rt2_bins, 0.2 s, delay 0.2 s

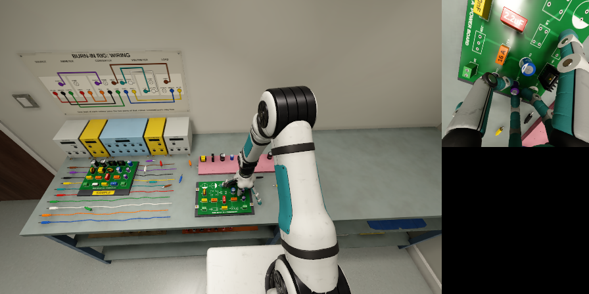R 501 53 42, 0 0 -100, 87 -49 0, 23, tips 0 -20 146, 102 -33 138, 12 16 146, -12 16 147, -102 -33 138. Base. Camera 22 184 921, 66 -3 -75, -4 -100 0

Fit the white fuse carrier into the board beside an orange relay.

0 140 103 141 128 128 138 217 128 128 128 129 128 127 128 128 128 128 128 128 128 128 128 128 128 128
